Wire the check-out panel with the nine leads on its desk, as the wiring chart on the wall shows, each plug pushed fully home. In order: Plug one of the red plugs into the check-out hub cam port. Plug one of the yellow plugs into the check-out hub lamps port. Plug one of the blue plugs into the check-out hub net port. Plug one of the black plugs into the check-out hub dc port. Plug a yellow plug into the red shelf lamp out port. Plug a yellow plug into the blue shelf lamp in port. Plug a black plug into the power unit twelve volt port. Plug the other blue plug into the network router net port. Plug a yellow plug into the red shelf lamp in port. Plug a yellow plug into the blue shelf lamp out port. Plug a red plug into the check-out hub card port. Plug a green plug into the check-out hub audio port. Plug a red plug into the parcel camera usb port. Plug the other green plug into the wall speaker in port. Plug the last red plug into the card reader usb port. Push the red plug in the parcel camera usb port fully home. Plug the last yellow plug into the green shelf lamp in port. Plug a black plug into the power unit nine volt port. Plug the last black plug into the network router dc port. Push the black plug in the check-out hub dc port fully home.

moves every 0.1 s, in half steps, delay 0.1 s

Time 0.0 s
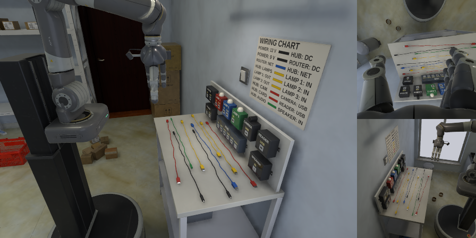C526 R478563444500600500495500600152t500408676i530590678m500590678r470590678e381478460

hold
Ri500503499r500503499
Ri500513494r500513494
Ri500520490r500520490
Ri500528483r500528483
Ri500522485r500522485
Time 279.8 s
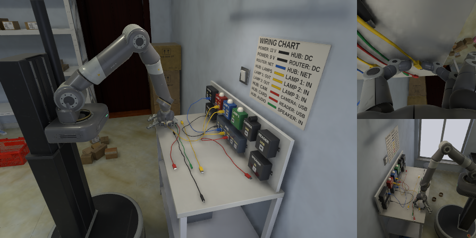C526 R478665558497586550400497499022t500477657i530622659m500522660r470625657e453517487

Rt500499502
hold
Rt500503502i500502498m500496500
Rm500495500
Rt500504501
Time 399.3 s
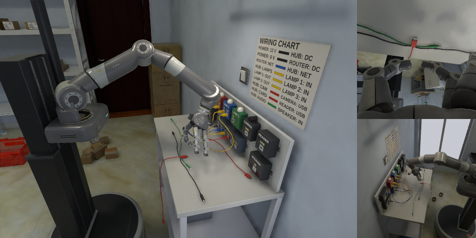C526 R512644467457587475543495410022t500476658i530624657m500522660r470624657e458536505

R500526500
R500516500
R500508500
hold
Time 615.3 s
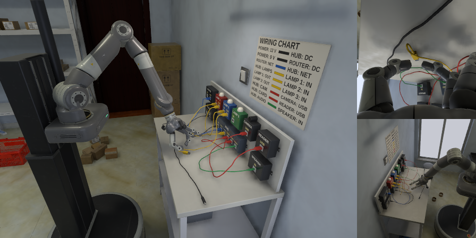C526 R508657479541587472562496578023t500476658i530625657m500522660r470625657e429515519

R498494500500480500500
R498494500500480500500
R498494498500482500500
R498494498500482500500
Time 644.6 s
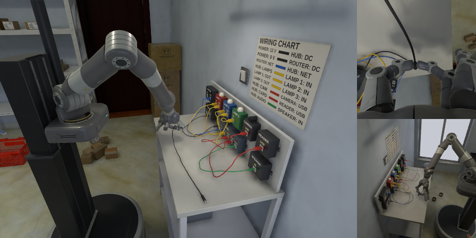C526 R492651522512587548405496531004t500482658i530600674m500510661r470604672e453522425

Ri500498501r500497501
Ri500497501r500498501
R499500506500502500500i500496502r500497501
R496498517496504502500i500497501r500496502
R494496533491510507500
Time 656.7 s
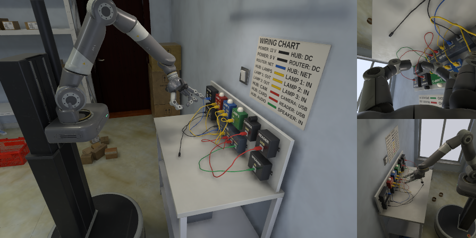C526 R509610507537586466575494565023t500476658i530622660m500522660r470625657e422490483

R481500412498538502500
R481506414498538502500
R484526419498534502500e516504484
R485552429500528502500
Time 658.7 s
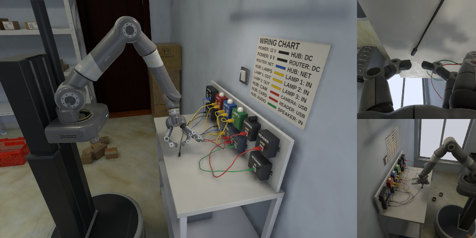C526 R502654476516587453597496526023t500476658i530621660m500522660r470625657e445508487

R500544500
R500536500500502500500e521524504
R500526500
R500520500
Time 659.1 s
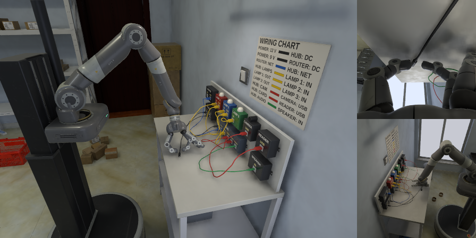C526 R502664476515586452597496523023t500476658i530622660m500522660r470625657e451515490

R498514500i500502498
R500512500i500503497
Ri500503497
R500510502i500503497
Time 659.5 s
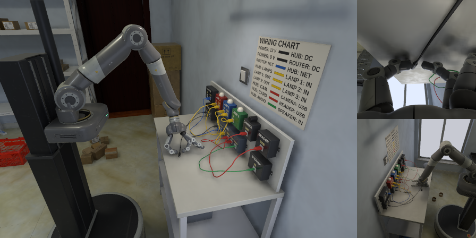C526 R502665476517587453597494523022t500477657i530625657m500522660r470625657e451516491

Ri500503497
Rt500499501i500501499
Rt500503501i500499500m500496500
Rt500504501i500499501m500495500
Rm500495500
Rt500503501m500495500
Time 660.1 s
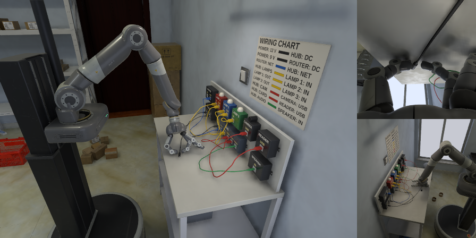C526 R502665476516587453597494523018t500478657i530625656m500519660r470625657e451516491

Rt500502501m500495500
Rt500502501m500495500
Rt500503501m500495500
Rt500503501m500495500
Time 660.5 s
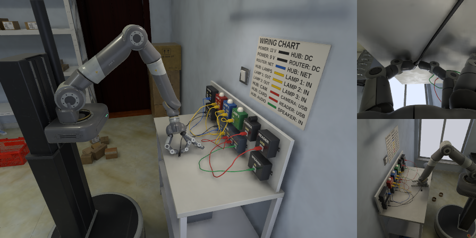C526 R502665476516587453597494522009t500481657i530626656m500513660r470625657e451516491

Rt500504501m500495500
Rt500499500m500499499
Rt500504498i500497503m500491494r500497502
Rt500509495i500493506m500482488r500494505
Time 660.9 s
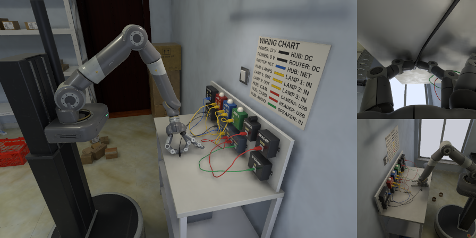C526 R502665476516587453597494522005t500483657i530626656m500511661r470625657e451516491

Rt500514492i500490509m500477484r500493506
R502500500i500491508r500492506
R500490500t500515492i500492507m500476484r500492506
R498478500t500516491i500491508r500492506
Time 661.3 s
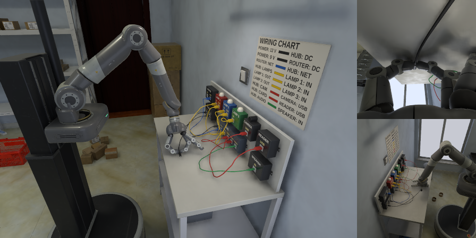C526 R502665476517587453597494523004t500482658i530624658m500510660r470618663e451516491

R498466500i500490508r500492505
R500456498t500515491i500490507m500479486r500492505
R500452498t500511493i500491506m500484490r500492505
R500460498t500508495m500489494r500492505
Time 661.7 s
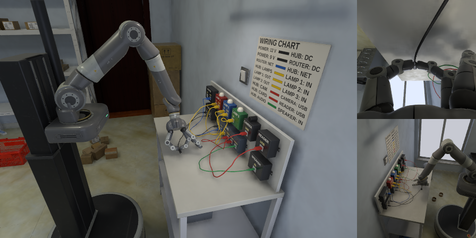C526 R502658476516586452597495524004t500482659i530612667m500509660r470607670e448511489

R500472500i500494504r500492504
R500486500i500494503r500494503
Ri500496502r500496502
R500500500r500496501
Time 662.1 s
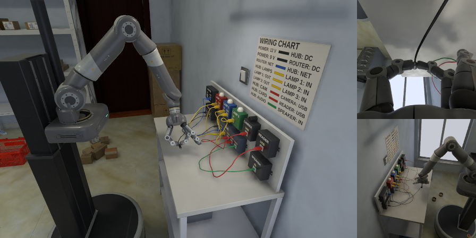C526 R502651476516586452597495523004t500482658i530604673m500509660r470598675e445507486

Ri500497501r500497501
hold
R500496504500498500500t500508495i500496502m500490494
R499488512500494500500i500496502
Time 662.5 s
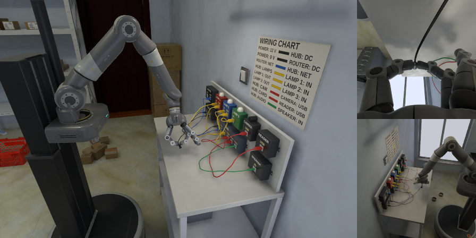C526 R502651476515586452597496523004t500482658i530599674m500509660r470595676e445507487

R497476525500488500500
R497462541500480500500
R496452553500476500500
R496442563500470500500i500499500m500489494
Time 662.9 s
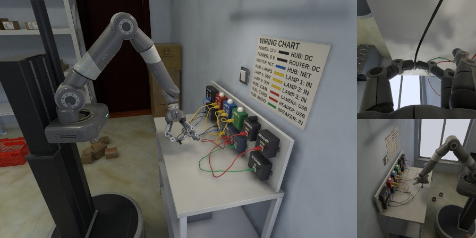C526 R502646481520586454595496532004t500482658i530596676m500509660r470595676e441504487

R497438571500468500500
R497438577500466500500t500510493m500486492
R498448581500466500500t500512492m500484490
R500460587500466500500t500513491m500482488
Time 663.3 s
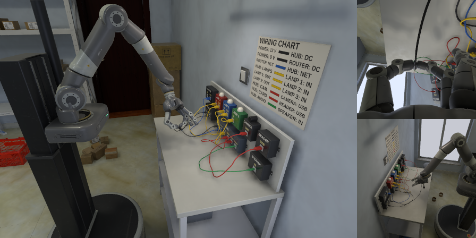C526 R501635495529587459586495551004t500482658i530595676m500509661r470595676e430496487

R505472592500466500500t500515490m500479486
R508478596500466500500t500516489m500477484
R507484594500468500500
R508484596502466500500
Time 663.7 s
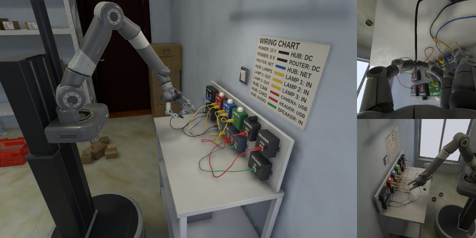C526 R502626517540587469567496574004t500482658i530595676m500510661r470595676e426495490

R508484596502466500500m500477485
R508484596500466500500
R508484596500466500500e510512513
R507482594502466500500
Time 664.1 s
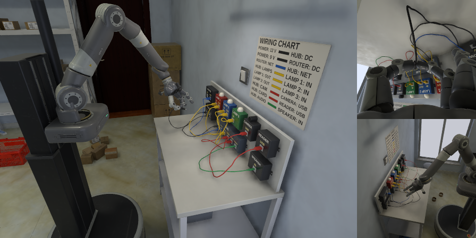C526 R504622539546587480546496589004t500482658i530595676m500510661r470595676e427497494

R509484594502466500500
R515486593502466500500
R525488590502466500500
R540494582502464500500
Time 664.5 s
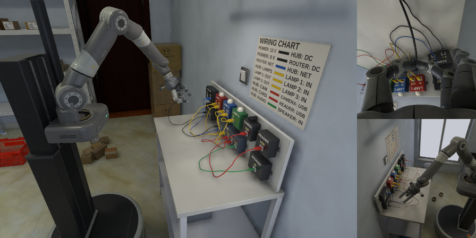C526 R507619560549587493521496598004t500482658i530595676m500510661r470595676e430500498

R556500576502464500500t500517489m500476483
R567504570502466500500
R572506564502468500500t500515491m500474481
R569506556502470500500t500514493m500472479
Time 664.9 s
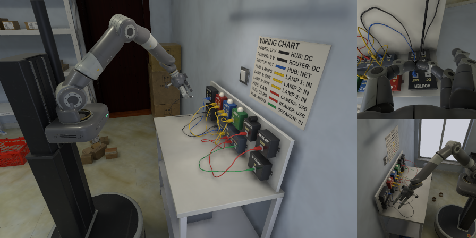C526 R518618578549587506495496600002t500485656i530595676m500511663r470595676e439509501

R564508545502476500500
R558512527504486498500t500511496m500477483
R548514516t500511495
R531510506t500512495
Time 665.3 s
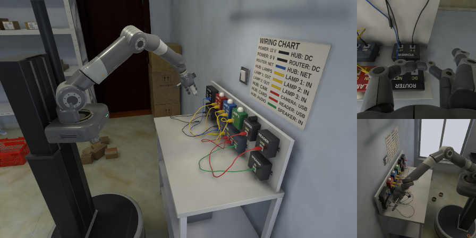C526 R532620588547587515478495597000t500489654i530595676m500506660r470595676e448521503

R512504501500500500500
Rm500478482
Rt500512494m500477482
Rt500510495i500496502m500480484r500496502
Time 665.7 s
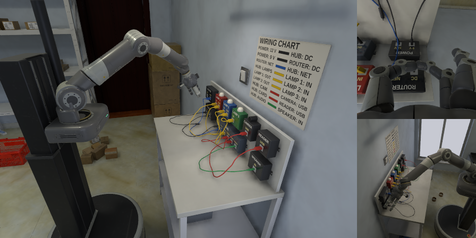C526 R536622589547587515477495597000t500490655i530595676m500506661r470595676e450524504

R494500497t500507495i500499500m500483486r500499500
R481502492t500499499i500513493m500495493r500513493
R462504483t500490502i500517491m500509498r500522488
R444508473500502498500t500487503i500527483m500515500r500529482
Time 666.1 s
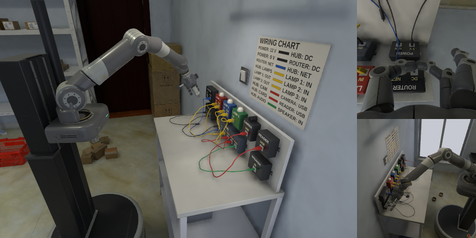C526 R534622589547587515477495597000t500490655i530596676m500507660r470595676e449522504

R439520459500504498500r500519487
R443536444500506500500i500513490m500508502r500511491
R457552431498510500500t500498501i500506495m500502500
R477562426498512500500
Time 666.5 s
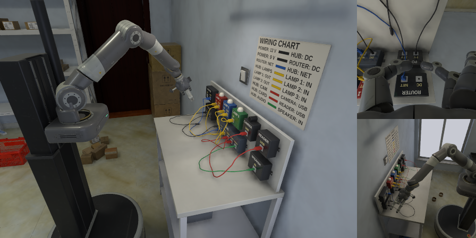C526 R522627580548586515480495598019t500478657i530622660m500520660r470623659e443513501

R492570431498512500500m500499500
R504576437500512500500t500501500m500499500r500503497
R510572452500510502500
R514564468498508502500
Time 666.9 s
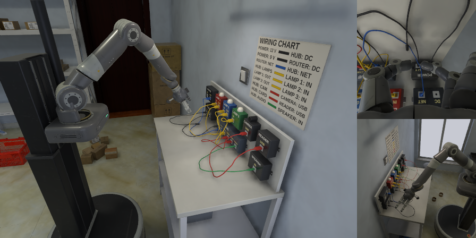C526 R519642565550586510489495599019t500478658i530625657m500520660r470623659e441512503

R516548482t500501500m500499500e520530512
R511532491500502500500e515520506
R505516493e507512505
R503508496e502506504
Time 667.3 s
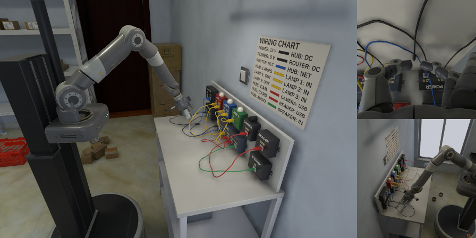C526 R522652560549587507493496600017t500478657i530625657m500519660r470623659e446519505

R502504498e502504502
Re500502502
hold
R500500500
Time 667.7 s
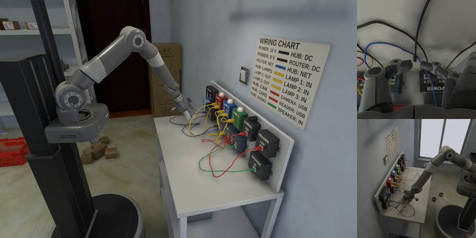C526 R523654559549587507493495600017t500479657i530625657m500519660r470623659e446519505

hold
R498508500
R496518500
R494530499500502498500
R494538499
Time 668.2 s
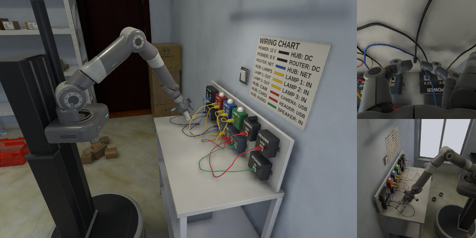C526 R522656559549587507493496600017t500479657i530625657m500519660r470623659e446520507

R496536498
R498528500
R500516500
R498510500
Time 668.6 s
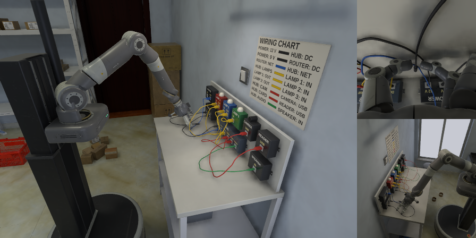C526 R521664559550586507494496600017t500479657i530625657m500519660r470623659e446525511

hold
hold
hold
R500502500t500504500m500495500r500502498
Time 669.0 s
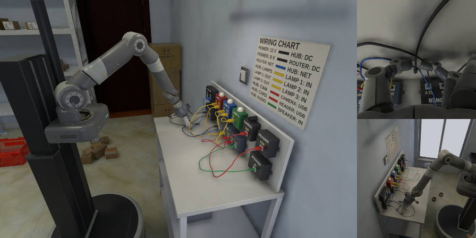C526 R521665559550586508494495600017t500479657i530626656m500519660r470623659e446525512

hold
R500502500t500504500m500495500
Rt500504500m500495500
Rm500495500
